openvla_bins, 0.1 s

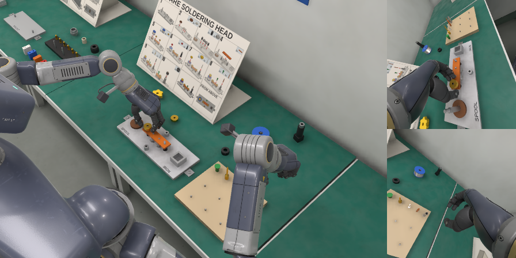R 197 118 1108, 0 67 74, 74 -50 45, 30, tips 15 24 124, 24 69 125, 6 69 125, -10 40 66, -22 39 59. L -147 -12 1407, -1 67 75, -93 -29 24, 31, tips 14 -24 125, 24 -69 125, 6 -70 126, -10 -41 65, -21 -40 59. Base. Camera 1097, 0 -67 -74

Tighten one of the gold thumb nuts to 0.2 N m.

128 128 128 128 128 128 81 128 128 128 128 128 128 128 128 128 128 128 128 128 128 128 128 128 127 128 109 107 83 128 128 128 128 128 128 128 128 128 128 128 128 128 128 128 128 128 128
